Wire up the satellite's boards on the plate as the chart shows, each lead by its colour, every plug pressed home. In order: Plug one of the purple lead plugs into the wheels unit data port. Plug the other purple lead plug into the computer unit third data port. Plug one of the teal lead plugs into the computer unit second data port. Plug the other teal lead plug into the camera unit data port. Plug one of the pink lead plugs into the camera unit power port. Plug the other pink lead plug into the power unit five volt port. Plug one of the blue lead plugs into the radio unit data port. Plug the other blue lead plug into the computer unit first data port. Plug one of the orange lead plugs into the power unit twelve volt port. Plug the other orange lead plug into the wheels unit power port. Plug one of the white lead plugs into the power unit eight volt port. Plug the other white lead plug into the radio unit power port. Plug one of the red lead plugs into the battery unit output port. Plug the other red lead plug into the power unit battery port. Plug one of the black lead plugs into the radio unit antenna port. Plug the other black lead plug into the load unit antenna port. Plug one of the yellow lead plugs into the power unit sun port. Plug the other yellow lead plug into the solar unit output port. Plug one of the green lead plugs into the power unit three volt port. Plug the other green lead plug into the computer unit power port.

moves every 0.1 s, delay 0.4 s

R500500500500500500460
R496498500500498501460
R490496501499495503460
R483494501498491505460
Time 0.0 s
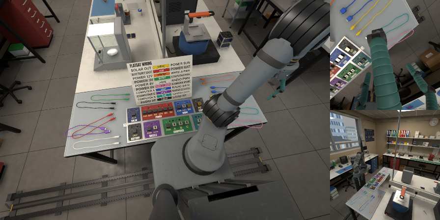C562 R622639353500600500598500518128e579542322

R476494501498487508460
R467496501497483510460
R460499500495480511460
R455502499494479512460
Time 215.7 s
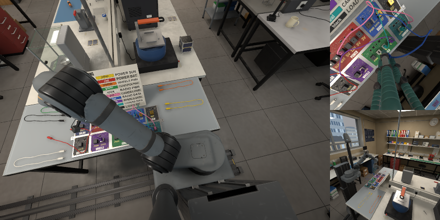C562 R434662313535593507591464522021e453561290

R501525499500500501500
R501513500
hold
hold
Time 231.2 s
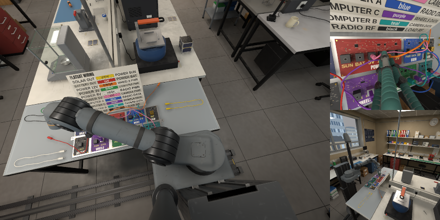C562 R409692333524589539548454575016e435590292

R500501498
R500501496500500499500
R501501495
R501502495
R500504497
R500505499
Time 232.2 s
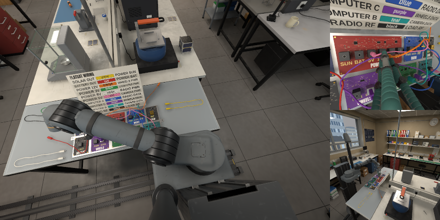C562 R409693331526588539547453575016e434591291

R498500508
R500501501
R501500495
R501499494
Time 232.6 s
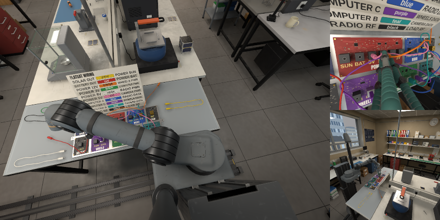C562 R409694333526588539547453575016e434592292

R500499498
hold
hold
hold
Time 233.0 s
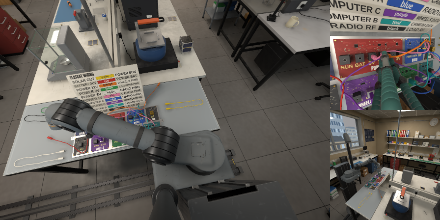C562 R409694333525588539547453575016e434592293

hold
hold
R500500500
R500500500500500500490
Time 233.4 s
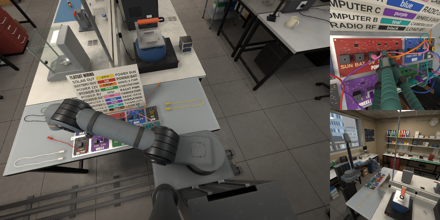C562 R409694333526588539547453575016e434592292

R500499500
hold
R500501500
R500503500
R500504500
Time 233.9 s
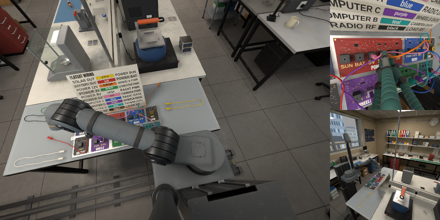C562 R409694333526588539547453575015e434592292

R500505500
R500505499
R500506499
R500508499
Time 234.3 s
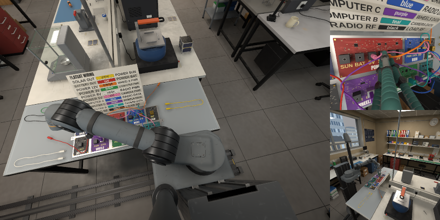C562 R409694333526588539547453575015e434592292

R500509499
R500509499
R500510499
R500510500
